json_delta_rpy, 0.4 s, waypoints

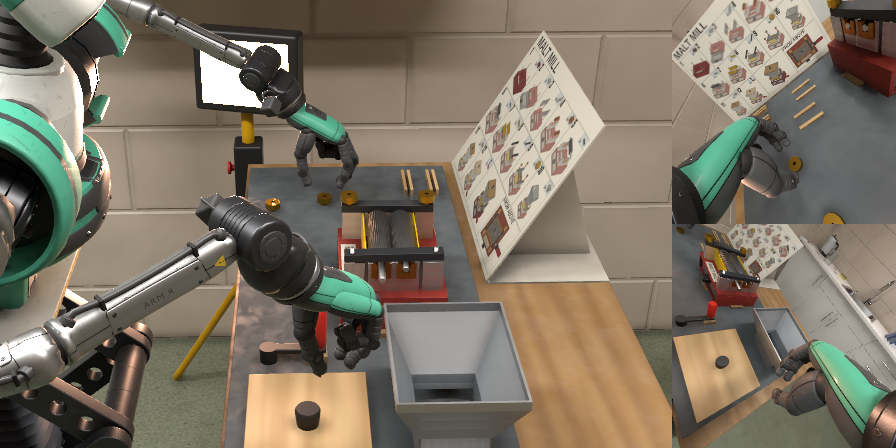R 415 -270 203, 0 0 -100, 82 57 0, 18, tips 15 31 124, 23 63 125, 6 64 125, -10 40 66, -21 39 60. L 423 433 62, -1 -1 -100, -100 0 1, 40, tips 15 -19 125, 24 -75 126, 6 -75 125, -10 -40 66, -21 -39 60. Base. Camera 385 -1152 858, 3 87 -49, 100 -4 0

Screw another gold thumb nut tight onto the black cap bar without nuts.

{"right": {"position": {"x": 0.0, "y": -0.1, "z": 0.0}, "thumb": {"thumb_x": 0.0, "thumb_y": 0.6, "thumb_z": 0.0}, "ring": {"ring_x": 0.0, "ring_y": 0.0, "ring_z": 0.1}, "little": {"little_x": -0.5, "little_y": -0.1, "little_z": 0.3}}, "left": {"position": {"x": -1.3, "y": 2.8, "z": -33.2}, "rotation": {"roll": 0.1, "pitch": 0.0, "yaw": 0.5}, "thumb": {"thumb_x": 0.1, "thumb_y": 0.2, "thumb_z": 0.0}, "index": {"index_x": 0.0, "index_y": -0.1, "index_z": 0.0}, "middle": {"middle_x": 0.0, "middle_y": -0.1, "middle_z": 0.0}, "ring": {"ring_x": 0.0, "ring_y": 0.0, "ring_z": 0.1}, "little": {"little_x": 0.2, "little_y": 0.0, "little_z": 0.0}}}
